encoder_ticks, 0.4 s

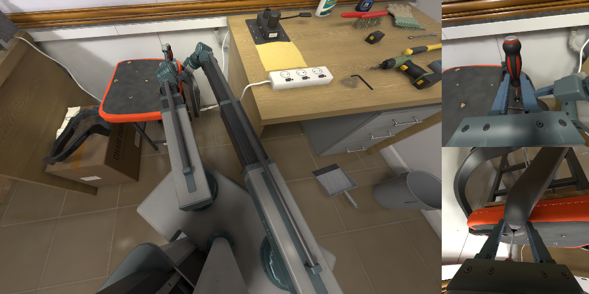R joints -55 233 238 36 -66 -64, 507 692 592, -21 64 -74, -94 -35 -4, 47. L joints 54 45 46 24 -23 154, 494 727 685, 67 66 -35, 70 -71 0, 20. Torso joints 281. Camera 11 39 1211, 36 27 -89, 59 -81 0
1427,233,238,2455,1292,1315,47,2667,45,46,2325,1790,3800,20,281

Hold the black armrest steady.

1428,233,238,2454,1299,1326,38,2752,60,60,2689,1586,3381,0,280
